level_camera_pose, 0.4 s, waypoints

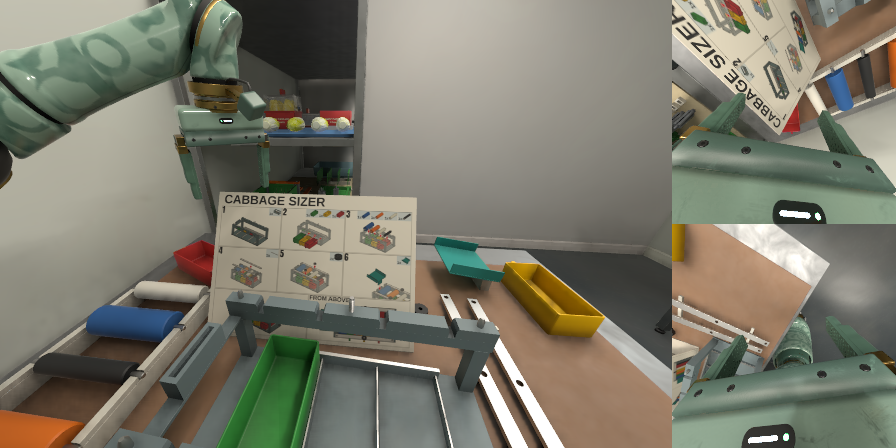R 426 164 35, 0 100 0, 57 0 -82, 110. L -180 104 384, -9 99 12, -79 0 -61, 102. Base. Head 25 25. Camera 395, 0 42 91, 100 0 0
R606541259500600500557500418110 L455526346491599512421500439102 B500500500 E500500

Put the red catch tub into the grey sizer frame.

R606541259500600500558500419110 L437530359500600499448499415102 E501501
